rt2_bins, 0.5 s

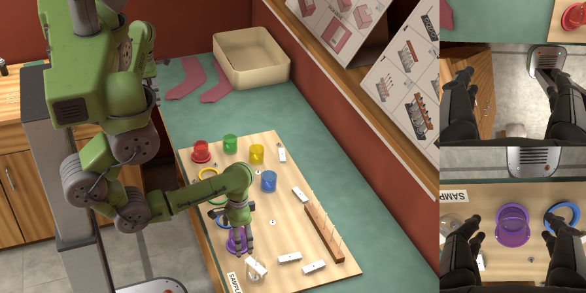R 350 -182 59, 0 0 -100, 0 100 0, 111, tips 18 -63 149, 18 64 149, -18 63 149, -18 -62 149. L 215 455 205, 0 0 -100, 0 -100 0, 126, tips 18 74 147, 18 -74 147, -18 -74 147, -18 74 147. Base. Camera 15 -1151 1301, 21 73 -65, 96 -29 -2

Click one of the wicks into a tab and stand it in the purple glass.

0 128 128 129 128 128 128 0 128 129 128 128 127 128 128 126 127 128 129 128 128 128 128 128 128 128 0 128 128 128 128 128 128 128 128 128 128 128 128 128 128 128
